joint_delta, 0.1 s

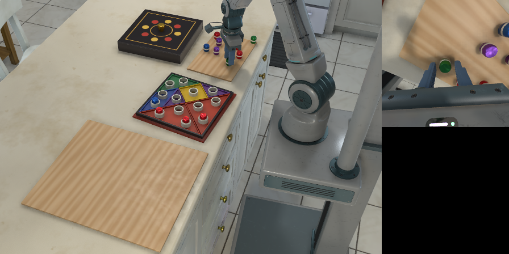R joints 26 24 -21 120 14 38 -86, 369 -294 37, 1 0 -100, 49 -87 1, 37. Torso joints 536. Base. Camera 142 1175 1096, 18 -70 -69, -97 -25 0

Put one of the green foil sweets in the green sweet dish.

R500500500499500501500484 B500500500
